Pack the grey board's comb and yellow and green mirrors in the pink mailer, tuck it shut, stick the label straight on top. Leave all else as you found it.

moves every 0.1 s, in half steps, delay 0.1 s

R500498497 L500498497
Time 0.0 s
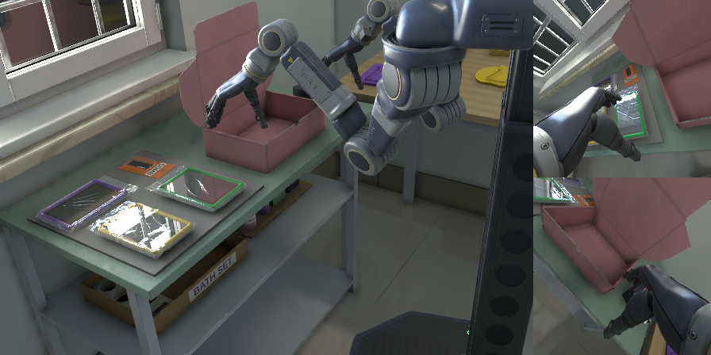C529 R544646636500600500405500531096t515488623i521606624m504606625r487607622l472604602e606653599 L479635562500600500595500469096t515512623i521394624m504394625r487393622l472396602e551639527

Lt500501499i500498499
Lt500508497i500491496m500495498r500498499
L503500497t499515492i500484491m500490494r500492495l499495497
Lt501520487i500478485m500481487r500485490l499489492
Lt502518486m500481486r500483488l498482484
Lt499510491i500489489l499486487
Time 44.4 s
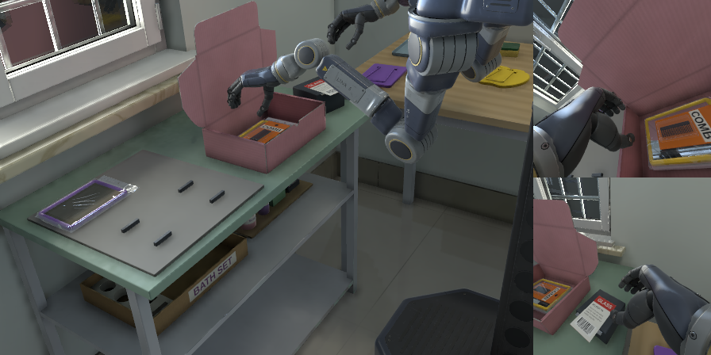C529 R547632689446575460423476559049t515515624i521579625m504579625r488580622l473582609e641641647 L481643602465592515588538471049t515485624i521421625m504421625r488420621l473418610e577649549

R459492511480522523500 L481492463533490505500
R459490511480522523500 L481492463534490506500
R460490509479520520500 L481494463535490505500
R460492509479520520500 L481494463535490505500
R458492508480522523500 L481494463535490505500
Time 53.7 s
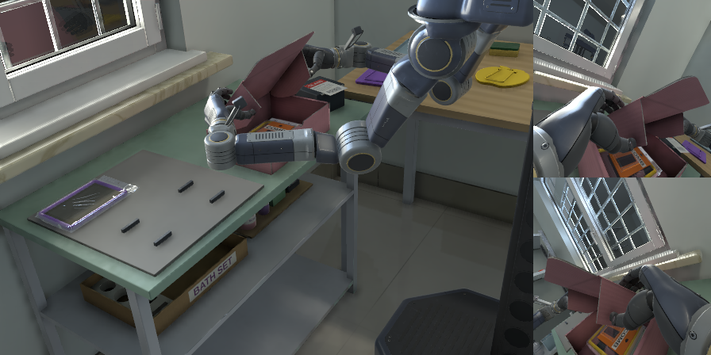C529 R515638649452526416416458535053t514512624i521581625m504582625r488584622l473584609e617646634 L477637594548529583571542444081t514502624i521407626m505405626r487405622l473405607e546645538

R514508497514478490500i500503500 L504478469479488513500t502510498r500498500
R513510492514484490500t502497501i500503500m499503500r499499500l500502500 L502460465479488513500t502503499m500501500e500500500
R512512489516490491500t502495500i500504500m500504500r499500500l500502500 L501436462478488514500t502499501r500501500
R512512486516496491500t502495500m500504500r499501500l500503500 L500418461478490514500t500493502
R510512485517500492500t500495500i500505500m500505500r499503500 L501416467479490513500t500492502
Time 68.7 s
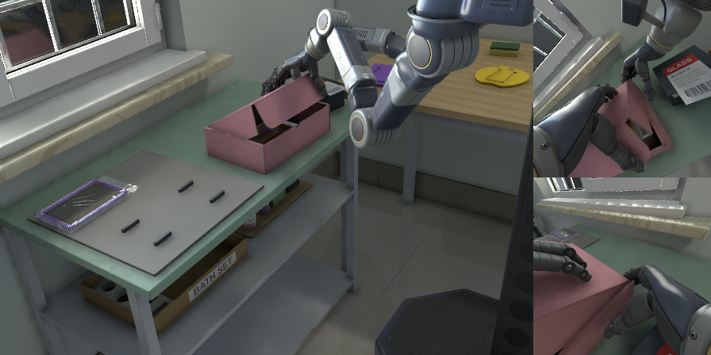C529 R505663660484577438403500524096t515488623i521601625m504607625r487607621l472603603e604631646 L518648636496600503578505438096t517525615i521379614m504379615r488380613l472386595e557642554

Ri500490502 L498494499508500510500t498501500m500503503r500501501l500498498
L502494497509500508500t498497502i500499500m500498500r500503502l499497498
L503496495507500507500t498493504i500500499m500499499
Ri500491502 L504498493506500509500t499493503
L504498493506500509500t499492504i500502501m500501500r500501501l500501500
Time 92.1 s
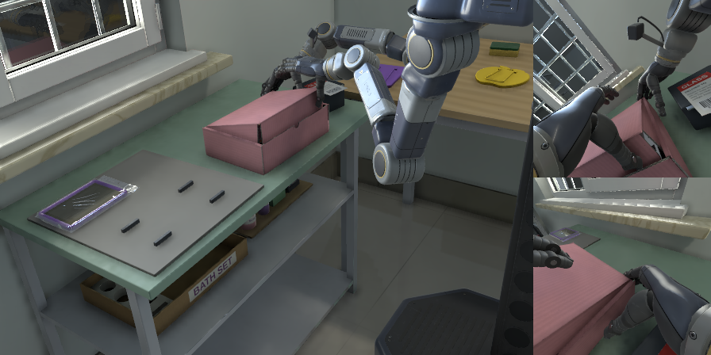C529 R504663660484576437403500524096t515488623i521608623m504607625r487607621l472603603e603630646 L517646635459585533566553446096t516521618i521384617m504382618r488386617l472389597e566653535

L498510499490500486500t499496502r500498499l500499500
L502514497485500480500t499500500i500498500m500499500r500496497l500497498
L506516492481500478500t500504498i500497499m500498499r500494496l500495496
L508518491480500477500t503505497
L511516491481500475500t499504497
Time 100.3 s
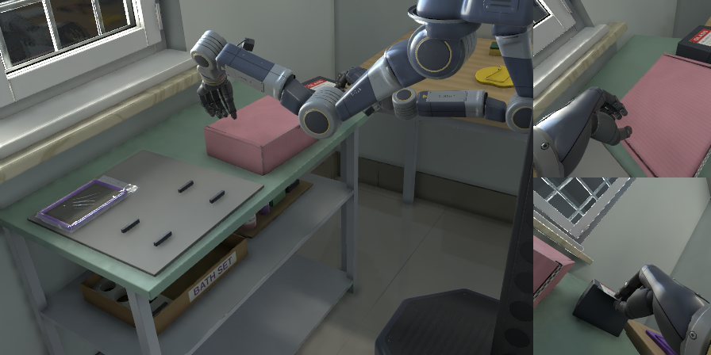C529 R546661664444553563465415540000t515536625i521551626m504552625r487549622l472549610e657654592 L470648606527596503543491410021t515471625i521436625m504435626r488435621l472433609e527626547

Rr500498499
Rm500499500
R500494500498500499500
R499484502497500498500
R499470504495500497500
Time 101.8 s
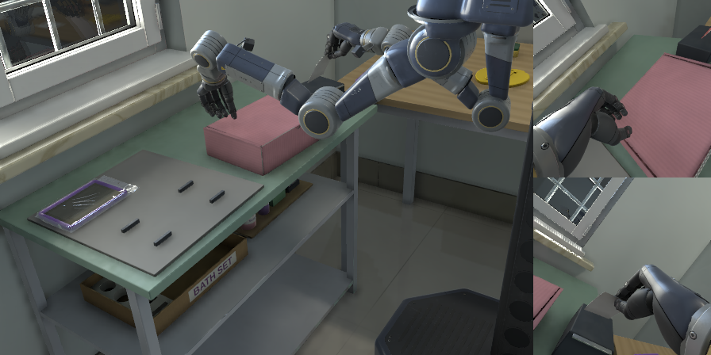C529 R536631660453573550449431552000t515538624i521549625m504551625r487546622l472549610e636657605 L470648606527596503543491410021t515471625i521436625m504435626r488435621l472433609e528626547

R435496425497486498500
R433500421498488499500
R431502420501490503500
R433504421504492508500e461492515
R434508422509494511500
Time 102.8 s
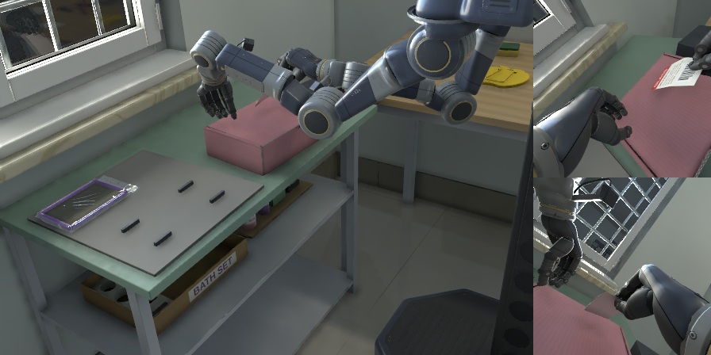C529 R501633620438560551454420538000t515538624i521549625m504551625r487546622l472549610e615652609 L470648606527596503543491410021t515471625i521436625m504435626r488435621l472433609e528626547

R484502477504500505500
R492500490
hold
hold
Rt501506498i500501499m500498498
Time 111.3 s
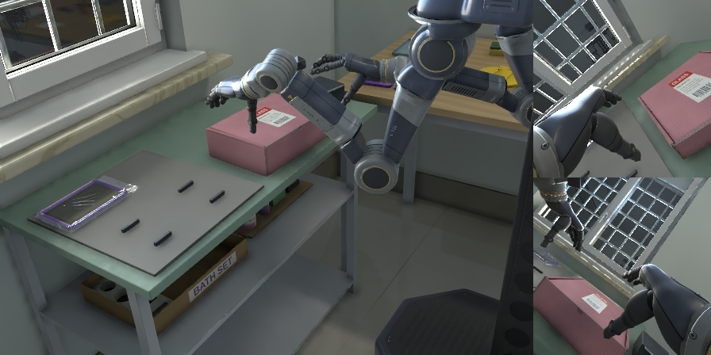C529 R535636609426564520438423517096t515488623i521605624m504606625r487607622l472604603e661654597 L476635572479594528565535433096t515512623i521394624m504393625r487394621l472396602e554651529

hold
hold
hold
R503498499
hold
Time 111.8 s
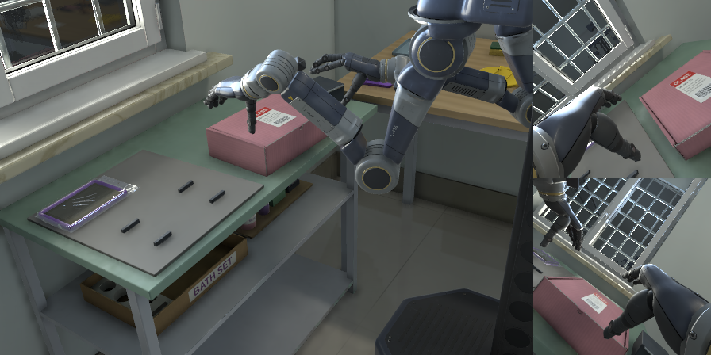C529 R535636609426564520438423517096t515488623i521605624m504606625r487607622l472605602e661654597 L476635572479594528565535433096t515512623i521394624m504393625r487394621l472396602e554651529

hold
hold
hold
hold
hold
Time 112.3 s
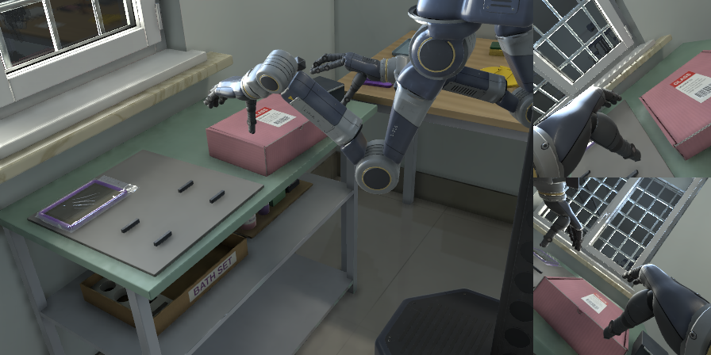C529 R535636609426564520438423517096t515488623i521605624m504606625r487607622l472605602e661654597 L476635572479594528565535433096t515512623i521394624m504393625r487394621l472396602e554651529

done
